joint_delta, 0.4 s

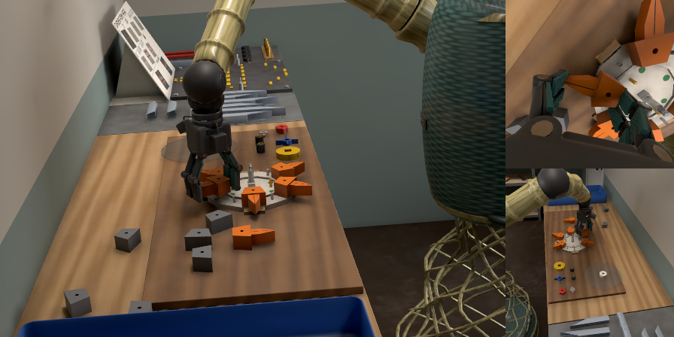R joints 125 5 54 98 -55 -58 129, 674 148 63, 0 0 -100, -84 -54 0, 80. Torso joints 553. Camera 558 1701 704, 2 -93 -36, -100 0 -6

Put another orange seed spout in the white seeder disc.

R491499499501490504506490
